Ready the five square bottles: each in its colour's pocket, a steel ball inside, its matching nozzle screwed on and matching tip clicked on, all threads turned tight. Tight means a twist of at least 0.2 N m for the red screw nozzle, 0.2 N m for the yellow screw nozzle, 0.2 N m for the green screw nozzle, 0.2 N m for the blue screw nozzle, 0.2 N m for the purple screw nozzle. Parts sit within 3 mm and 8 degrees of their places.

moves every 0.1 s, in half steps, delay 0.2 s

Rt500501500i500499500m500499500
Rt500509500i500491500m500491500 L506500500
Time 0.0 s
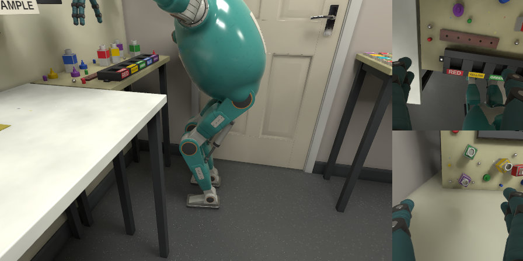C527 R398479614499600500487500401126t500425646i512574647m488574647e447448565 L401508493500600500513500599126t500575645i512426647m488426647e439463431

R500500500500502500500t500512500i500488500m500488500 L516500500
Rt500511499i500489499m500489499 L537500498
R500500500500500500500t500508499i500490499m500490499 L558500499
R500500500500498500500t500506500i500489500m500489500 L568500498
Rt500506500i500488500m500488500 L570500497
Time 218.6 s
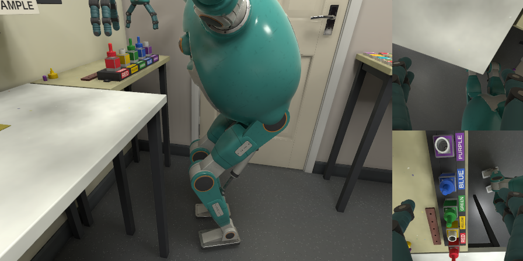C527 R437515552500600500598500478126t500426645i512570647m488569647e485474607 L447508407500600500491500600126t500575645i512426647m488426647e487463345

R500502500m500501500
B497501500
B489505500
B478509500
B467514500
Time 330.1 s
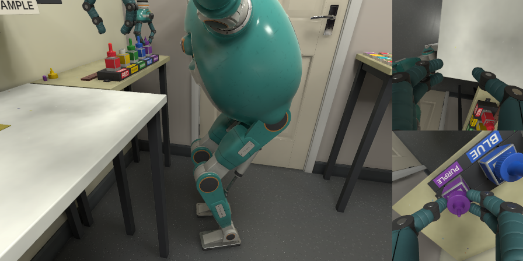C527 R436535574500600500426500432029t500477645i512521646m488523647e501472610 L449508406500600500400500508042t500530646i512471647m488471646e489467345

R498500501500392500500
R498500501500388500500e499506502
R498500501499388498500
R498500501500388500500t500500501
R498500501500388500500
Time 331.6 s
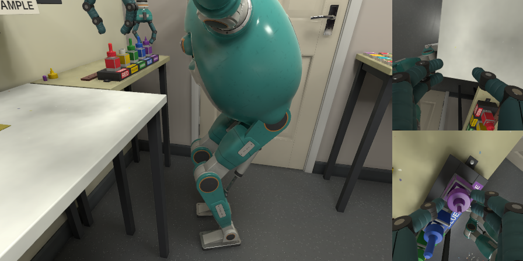C527 R436535574500600500588500548039t500472646i512527646m488527647e500473611 L449508406500600500400500508042t500530646i512471647m488471646e489467345

R500500500500478500500
hold
hold
R501500502500500500500t500505500i500497501m500495500
Rt500506500i500496501
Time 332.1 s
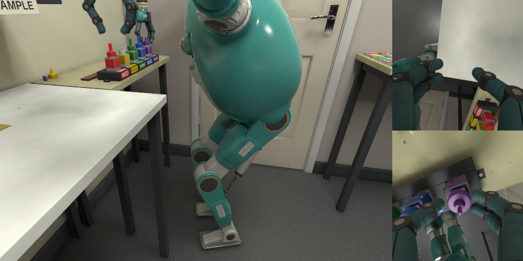C527 R436535574500600500554500584039t500472646i512527646m488527647e500474611 L449508406500600500400500508042t500530646i512471647m488471646e489467345

R501500502t500506500i500495500m500495500
Rt500506500i500494500m500494500
Rt500501500i500494500m500494500
R500500500500508500500t500502499i500499499m500498499
R500500500500542500500t500516494i500490496m500490496
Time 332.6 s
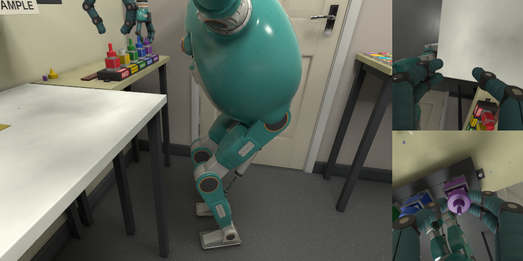C527 R436535574500600500554500584027t500478646i512522647m488522647e500474611 L449508406500600500400500508042t500530646i512471647m488471646e489467345

R500500500501578502500t500529486i500482492m500481492
R499500502501596502500t500535481i500474489m500474489
R499500502500598500500m500474489e498502501
R498500501500598500500
R500500500500600500500t500532483m500473489
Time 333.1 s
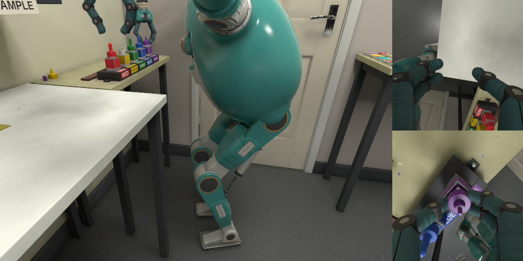C527 R436535574500600500592500539023t500480645i512520646m488521646e501473611 L449508406500600500400500508042t500530646i512471647m488471646e489467345

R501500502501600502500
R501500502502598501500
R501500502502598499500e498502501
R500500500500600500500
R501500502501600502500
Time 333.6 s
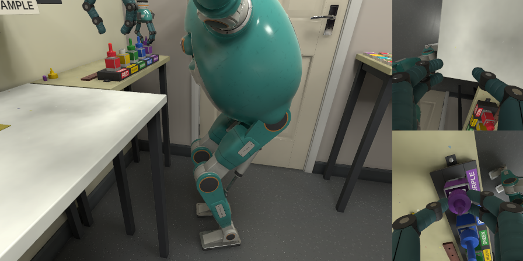C527 R436535574500600500586500449023t500480645i512520646m488521646e501472610 L449508406500600500400500508042t500530646i512471647m488471646e489467345

R501500502501600502500
R501500502500600500500e500502500
R501500502502598499500
R500500500502598501500
R502500499502592499500
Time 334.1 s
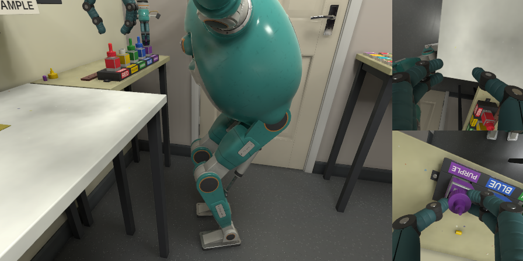C527 R436535575500600499509499400023t500480645i512520646m488521646e501472610 L449508406500600500400500508042t500530646i512471647m488471646e489467345

R502500501500558500500
R501500502500522500500
R500500500502504499500
R500500500
hold
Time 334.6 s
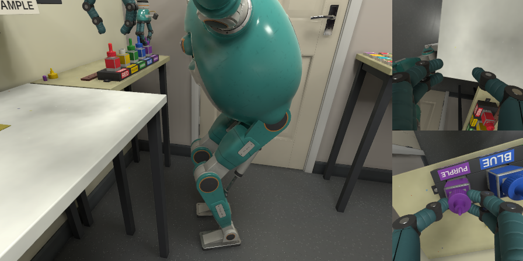C527 R436535575500600499457499410023t500480645i512520646m488521646e502471610 L449508406500600500400500508042t500530646i512471647m488471646e489467345

hold
hold
R500500500500518500500
R502500499500530500500
R502500501502522499500
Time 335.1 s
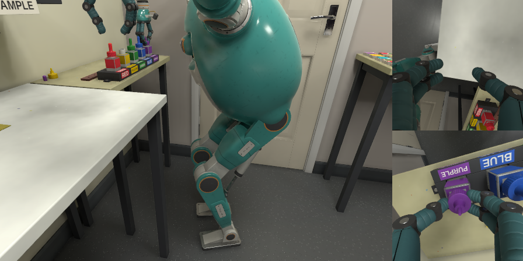C527 R436535575500600500456500410023t500480645i512520646m488521646e501471610 L449508406500600500400500508042t500530646i512471647m488471646e489467345

hold
R500500500
hold
R500500500500504500500
R500500500500518500500
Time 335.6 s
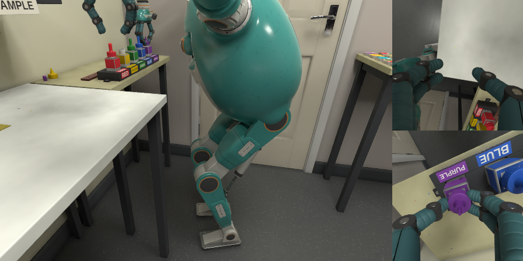C527 R436535575500600500445500416023t500480645i512520646m488521646e502471610 L449508406500600500400500508042t500530646i512471647m488471646e489467345

R500500500502528499500e497506503
R500500500502522499500
hold
Rm500472487
hold
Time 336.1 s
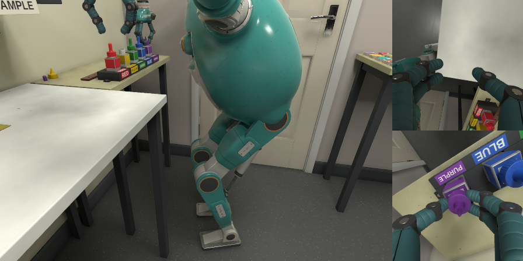C527 R436535574500600500435500424023t500480645i512519646m488521646e501472610 L449508406500600500400500508042t500530646i512471647m488471646e489467345

hold
hold
hold
hold
hold
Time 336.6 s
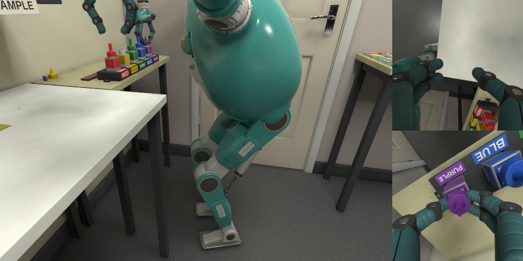C527 R436535574500600500435500424023t500480645i512519646m488521646e502472610 L449508406500600500400500508042t500530646i512471647m488471646e489467345

hold
hold
hold
hold
hold
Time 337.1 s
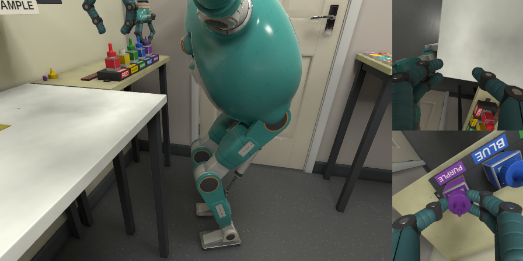C527 R436535574500600500435500424023t500480645i512519646m488521646e502472610 L449508406500600500400500508042t500530646i512471647m488471646e489467345

hold
hold
hold
hold
hold
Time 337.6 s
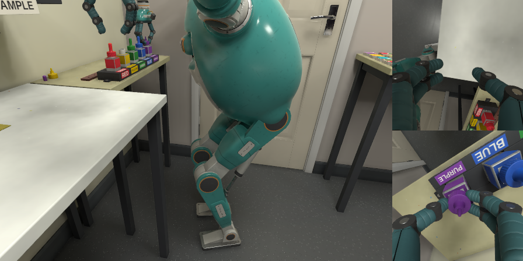C527 R436535574500600500435500424023t500480645i512519646m488521646e502472610 L449508406500600500400500508042t500530646i512471647m488471646e489467345

hold
R499500502500506500500t500529486i500478491m500475490
Rt500514495i500490497m500488496
Rt500499500i500501500m500500501
R498500501502502499500t500498500i500502500m500501500
Rt500498500i500503500m500502500
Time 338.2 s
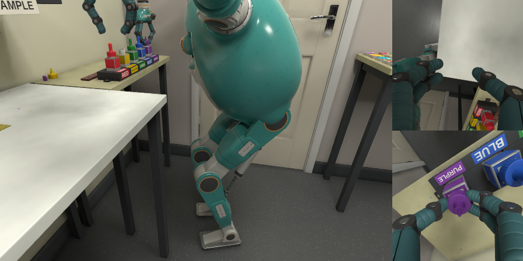C527 R436535574499600499434499425024t500480645i512519646m488521646e502472610 L449508406500600500400500508042t500530646i512471647m488471646e489467345

R500498500t500497499i500504500m500503499
R500486500t500496500i500506501m500504500
R500472500t500496500i500505500
R500456500i500503500m500501500
R500446500
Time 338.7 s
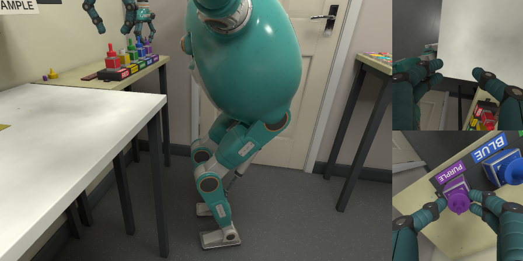C527 R436534575500600500434500425033t500475645i512524646m488526646e501472610 L449508406500600500400500508042t500530646i512471647m488471646e489467345

R500460500
R497482497499498498500
R486494485500494500500
R473500468501490502500
R454504446499484502500
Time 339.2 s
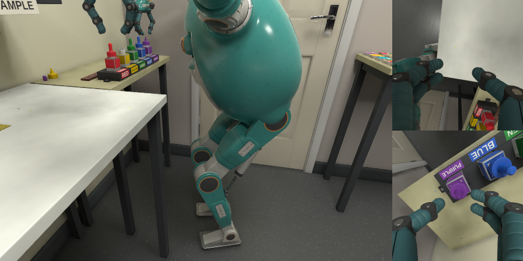C527 R436524574500600500434500425037t500473645i512527646m488527647e501471610 L449508406500600500400500508042t500530646i512471647m488471646e489467345

R437508430499478502500
R429512422499474502500
R428516418499474504500
R429520416499474504500
R430520418499474504500
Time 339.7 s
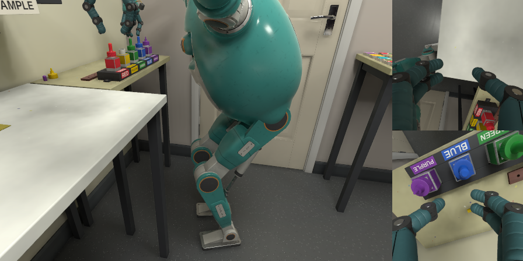C527 R422525559498600499448498415037t500473645i512527646m488527647e480473607 L449508406500600500400500508042t500530646i512471647m488471646e489467345

R430520418499474504500e411514448
R430522418499474504500e418510442
R430520418500474506500
R430520420500474506500
R428520420499476504500
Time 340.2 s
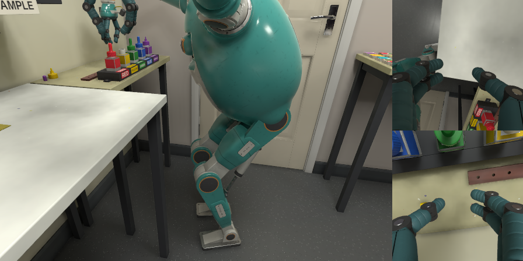C527 R404530538496600498468497405037t500473645i512527646m488527647e454477593 L449508406500600500400500508042t500530646i512471647m488471646e489467345

R428522418499476504500
R430522418502474506500
R430520418502474506500
R430518418500474506500
R430520418500474506500
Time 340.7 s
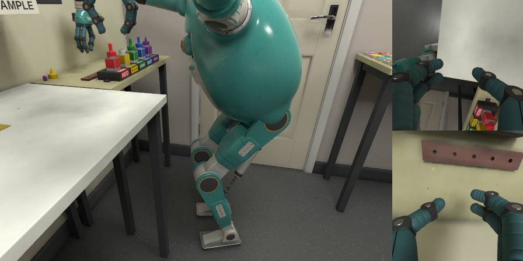C527 R382537514492600497495496400037t500473645i512527646m488527647e435483572 L449508406500600500400500508042t500530646i512471647m488471646e489467345

R428520420502474506500
R428520420502476506500
R434518427500478506500
R443516435500480506500
R455516450501484504500
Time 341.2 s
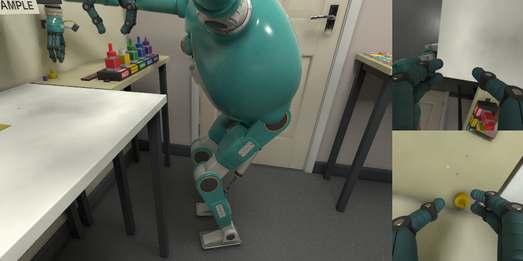C527 R362542491489599496519498402037t500473645i512527646m488527647e424488543 L449508406500600500400500508042t500530646i512471647m488471646e489467345

R467520463501488504500
R480520481
R492518494501498502500
R498514501
R498510501
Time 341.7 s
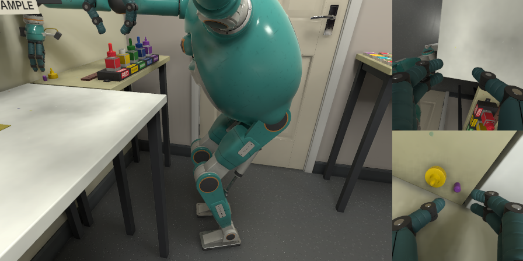C527 R352548479487599494532499405037t500473645i512527646m488527647e425492517 L449508406500600500400500508042t500530646i512471647m488471646e489467345

hold
R500502500
hold
hold
R502516499t500504500i500496500m500495500
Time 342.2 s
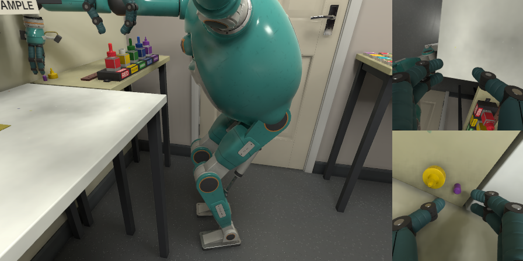C527 R351550479487599495533499406037t500473645i512527646m488527647e425493517 L449508406500600500400500508042t500530646i512471647m488471646e489467345

R502530499t500511500i500489500m500488500
R502532501t500511500i500489500m500488500
R502524499t500511500i500488500m500488500
R500514500t500501500i500498500m500498500
Rt500505499i500496499m500496499
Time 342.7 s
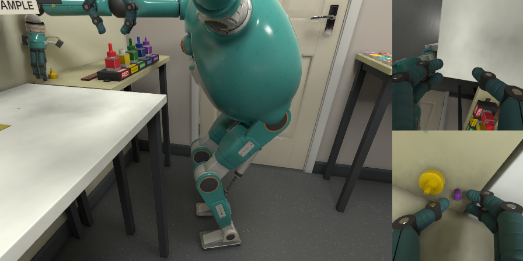C527 R352555479487599495533499406020t500481645i512519647m488518647e425496518 L449508406500600500400500508042t500530646i512471647m488471646e489467345

Rt500499500i500499500m500499500
Rt500503499i500497499m500496499
Rt500502501i500498501m500498501
Rt500501500i500499500m500499500
Rt500504499i500497499m500498499
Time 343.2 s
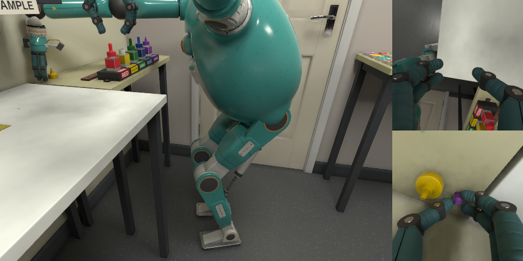C527 R352557479487599495533499406010t500486645i512513646m488512646e425497518 L449508406500600500400500508042t500530646i512471647m488471646e489467345

Rt500504498i500496498m500497498
R500496500t500506498i500495498m500496498
R500488500t500505498m500497499
R500480500t500504499
R500478500i500494498
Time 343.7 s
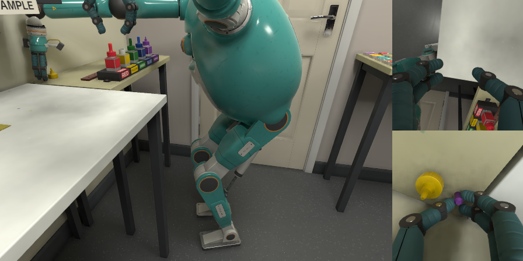C527 R352557479487599495533499405005t500488645i512512646m488509645e425497518 L449508406500600500400500508042t500530646i512471647m488471646e489467345

R500484500
hold
hold
hold
R500496500
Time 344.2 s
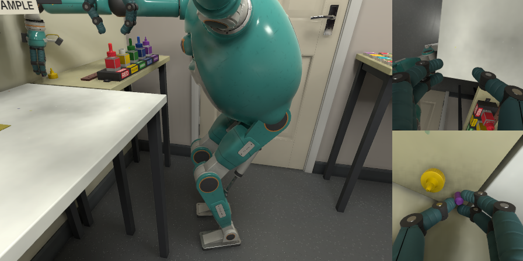C527 R352552479487599495533499405003t500489645i512512646m488506645e425494518 L449508406500600500400500508042t500530646i512471647m488471646e489467345

R500490500
R501480502
R504474507
R518470520
R531470537
R544470556
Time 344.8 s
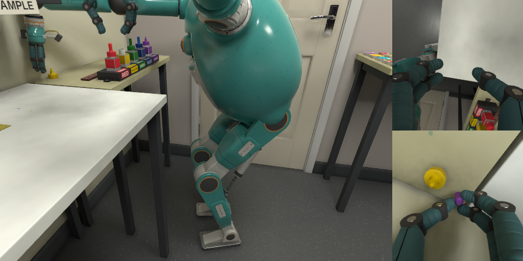C527 R352548480487599495533499405003t500489645i512512646m488506645e425492520 L449508406500600500400500508042t500530646i512471647m488471646e489467345

R558472567500502500500
R566470575
R569468579
R570468580499502498500e537470606
R570468580e543470598
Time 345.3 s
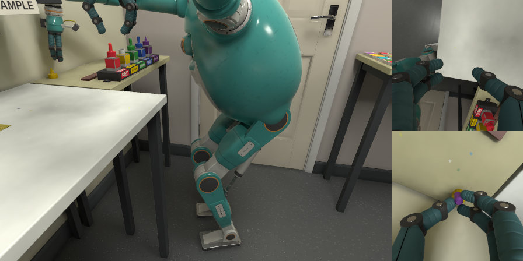C527 R365540495486599495532500405003t500489645i512512646m488506645e426487551 L449508406500600500400500508042t500530646i512471647m488471646e489467345

R568466581
R570470580
R567468579499502498500
R567468579
R568468581
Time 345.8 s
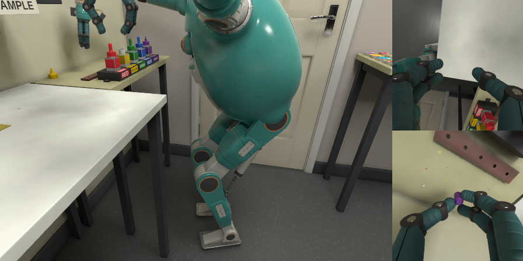C527 R383532515486599495531499405003t500489645i512512646m488506645e439480578 L449508406500600500400500508042t500530646i512471647m488471646e489467345

R570474580
R569482579501502498500
R567490579
R568496581499502498500
R568500581
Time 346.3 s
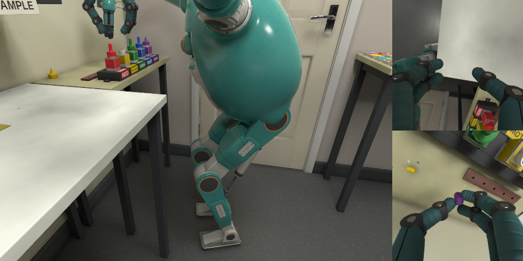C527 R402524537486599495530499405003t500489645i512512646m488506645e460475598 L449508406500600500400500508042t500530646i512471647m488471646e489467345

R567500579
R569500579t500502499i500495499m500500501
R567500577499502498500t500501500i500496499m500502501e609494518
R563500572
R548500555
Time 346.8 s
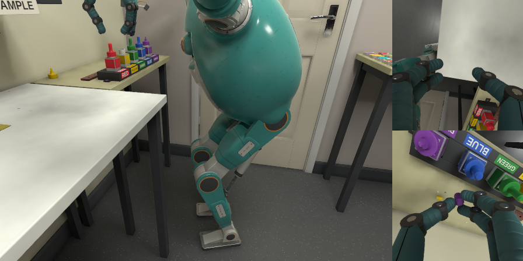C527 R423523561486599495528499404003t500489645i512512646m488506645e490471609 L449508406500600500400500508042t500530646i512471647m488471646e489467345

R531502537502502499500
R515500519
R504500507
hold
hold
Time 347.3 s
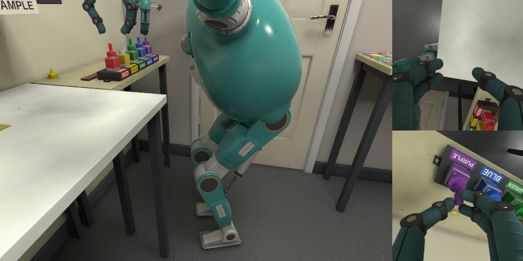C527 R435523574486599495527499404005t500488645i512512647m488508646e509471610 L449508406500600500400500508042t500530646i512471647m488471646e489467345

R501504502494500493500
R503510503490500486500
R501514502491500490500
R500514500
R500514500
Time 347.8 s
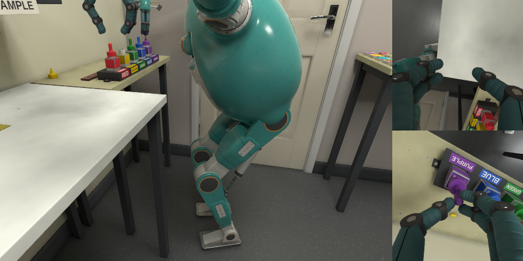C527 R435524575491599492527494404005t500488645i512512647m488508646e508471610 L449508406500600500400500508042t500530646i512471647m488471646e489467345

R500512500
R500508500
hold
hold
hold
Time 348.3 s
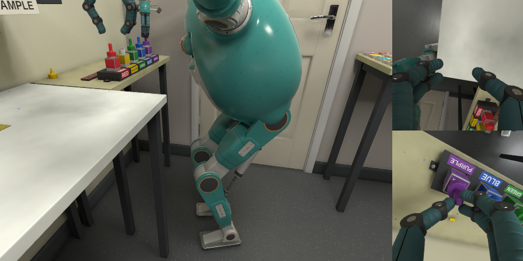C527 R435527575492599490527492404005t500488645i512512647m488508646e508471610 L449508406500600500400500508042t500530646i512471647m488471646e489467345

Rt500501499i500498499
Rt500501500i500499500
Rt500498500i500502500m500502500
Rt500497500i500503500m500503500
Rt500496500i500504500m500505500
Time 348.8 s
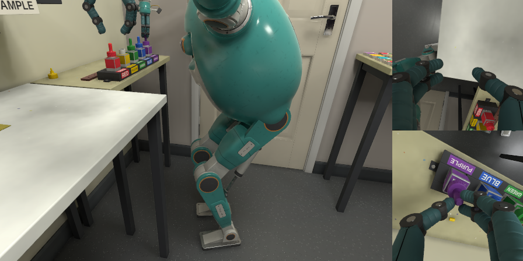C527 R435527575492599490527492404005t500488645i512512647m488508646e508471610 L449508406500600500400500508042t500530646i512471647m488471646e489467345

R500500500502500499500t500492500i500508500m500509500
R499490498512500492500t500492500m500510501
R498480494521500486500
R501474489513500488500
R507476481505500495500
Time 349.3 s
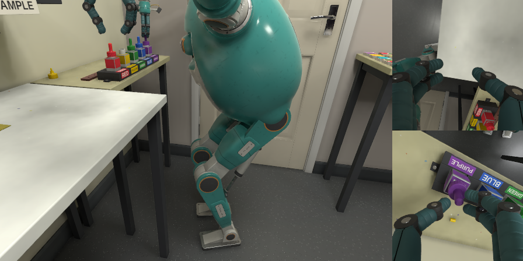C527 R435527575493599492527494404018t500481645i512518647m488515646e506471610 L449508406500600500400500508042t500530646i512471647m488471646e489467345

R512484474m500501500
R513496472m500501500
R507506481
R502512493
R501516498
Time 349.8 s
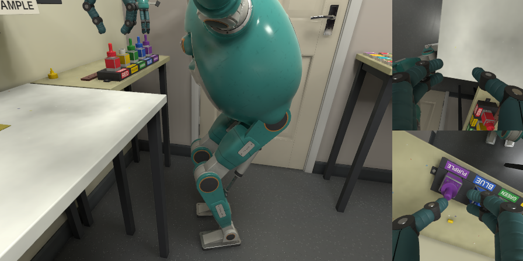C527 R438522569500600500527500404027t500477645i512521647m488521646e499471610 L449508406500600500400500508042t500530646i512471647m488471646e489467345

R502518499
R500524500
R500530500
R502528499t500497502
Rt500496504
